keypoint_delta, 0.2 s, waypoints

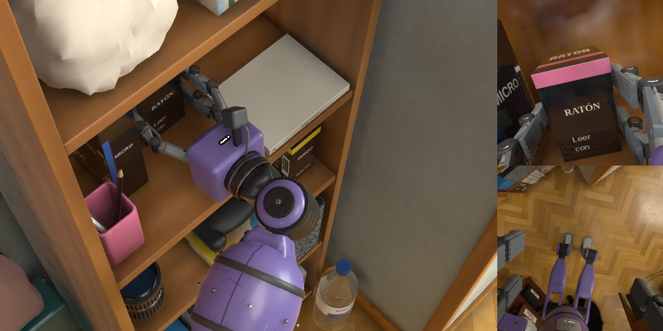R 382 673 379, 0 100 0, 100 0 -3, 128. L -118 917 623, -69 9 72, 72 0 69, 79. Camera 1267, 0 87 49, 100 0 0

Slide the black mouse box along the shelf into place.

R500500500 L505490497496500497503500504
